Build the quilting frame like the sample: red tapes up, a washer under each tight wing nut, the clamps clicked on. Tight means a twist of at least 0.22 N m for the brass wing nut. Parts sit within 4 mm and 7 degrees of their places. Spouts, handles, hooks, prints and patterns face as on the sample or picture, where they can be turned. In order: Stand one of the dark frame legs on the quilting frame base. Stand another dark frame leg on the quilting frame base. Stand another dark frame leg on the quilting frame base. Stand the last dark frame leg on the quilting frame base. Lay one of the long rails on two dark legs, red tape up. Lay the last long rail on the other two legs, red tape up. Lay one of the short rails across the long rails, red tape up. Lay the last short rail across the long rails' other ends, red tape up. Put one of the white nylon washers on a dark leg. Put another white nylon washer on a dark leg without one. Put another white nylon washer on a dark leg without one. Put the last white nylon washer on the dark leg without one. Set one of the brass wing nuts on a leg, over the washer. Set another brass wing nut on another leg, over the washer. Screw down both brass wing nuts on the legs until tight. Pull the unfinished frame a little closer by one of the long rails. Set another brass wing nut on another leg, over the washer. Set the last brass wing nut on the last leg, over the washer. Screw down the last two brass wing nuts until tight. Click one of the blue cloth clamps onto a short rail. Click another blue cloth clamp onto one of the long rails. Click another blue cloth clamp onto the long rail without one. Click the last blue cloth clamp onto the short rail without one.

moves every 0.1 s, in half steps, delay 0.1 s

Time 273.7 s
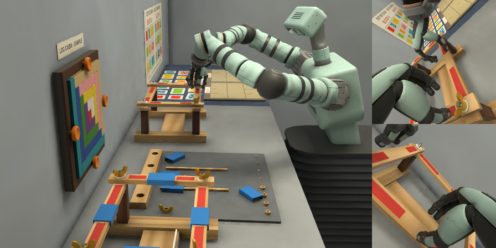C519 R513606682500600500400500503033t513517605i518562605m503562605e570562749 L511596644490599501524504403033t512484604i518438605m504438605e568576573

R501542504i500505500
R503544503
R503534500
R503518500
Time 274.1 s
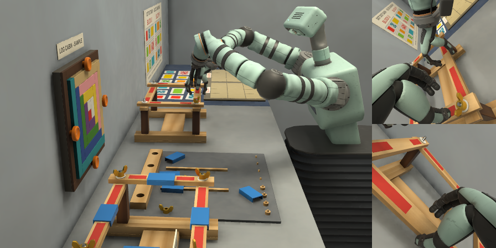C519 R513614682500600500400500503044t513511605i518567605m503568605e569566749 L511596644490599501524504403033t512484604i518438605m504438605e568576573

hold
hold
R503496503
hold
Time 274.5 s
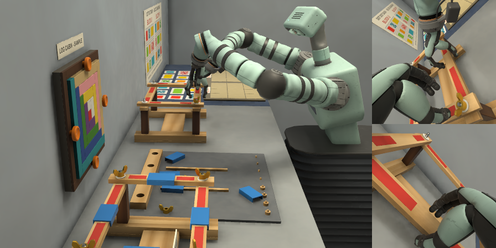C519 R513616682500600500400500503044t513511605i518567605m503568605e568566749 L511596644490599501524504403033t512484604i518438605m504438605e568576573

hold
R508496501
R516496500
R520498501
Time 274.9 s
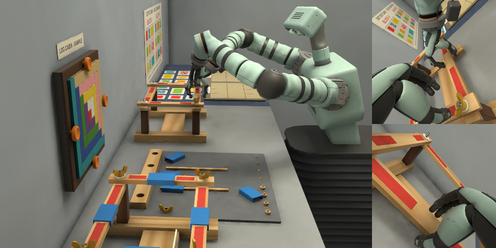C519 R514616682500600500400500503044t513511605i518567605m503568605e569566750 L511596644490599501524504403033t512484604i518438605m504438605e568576573

R521498500
R524496500
R527496500m500497500
R530498498i499493500m500493500
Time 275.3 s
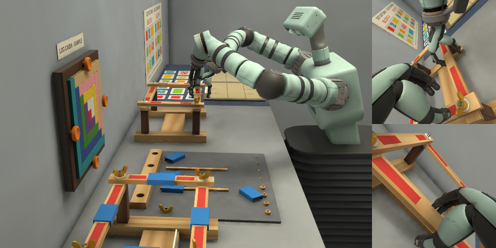C519 R518616682500600500400500504051t513511605i518575605m503575605e570564751 L510596644490599501524504403033t512484604i518438605m504438605e568576573

R533498498i499490500m501490500
R530496498i499489500m501489499
R523498499i500489499m501489499
R517498501i500489499m500489498
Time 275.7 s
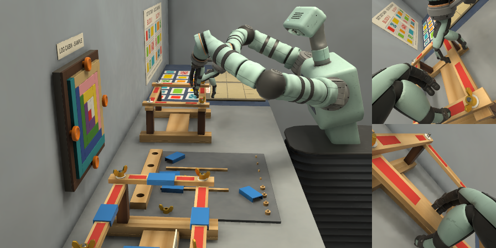C519 R522616681500600500400500504048t513511604i518571605m504571606e571563751 L511596644490599501524504403033t512484604i518438605m504438605e568576573

R514498501i500490499
Rm500491498
Ri500492499
hold
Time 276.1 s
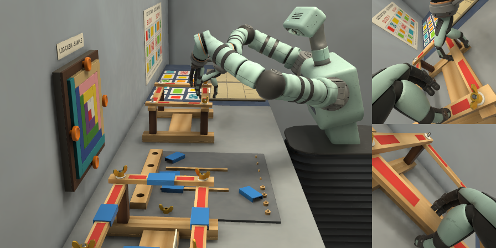C519 R523616681500600500400500503043t513511605i518567605m503567605e571563752 L511596644490599501524504403033t512484604i518438605m504438605e568576573

R507496499
Ri499494500
Ri499495500m500495499
hold
